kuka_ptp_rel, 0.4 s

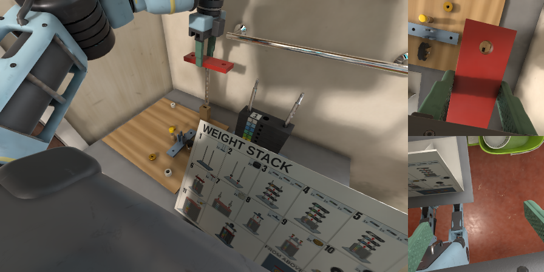R joints 148 67 -75 130 -48 114 -106, 281 -292 368, -1 0 -100, 0 -100 0, 110. L joints 137 24 -104 53 103 -101 -71, 634 269 311, 2 11 -99, 99 -13 0, 50. Torso joints 429. Base. Head 27 48. Camera 173 36 516, 60 30 -74, 45 -89 0

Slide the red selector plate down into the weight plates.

R: PTP_REL {A1 0.15, A2 -0.04, A3 0.08, A4 -0.12, A5 0.10, A6 0.11, A7 0.02}
L: PTP_REL {A1 5.60, A2 0.66, A3 3.83, A4 12.62, A5 4.40, A6 -4.70, A7 12.05}
L: GRIP(39.8)
SET_torso({t1 -0.8})
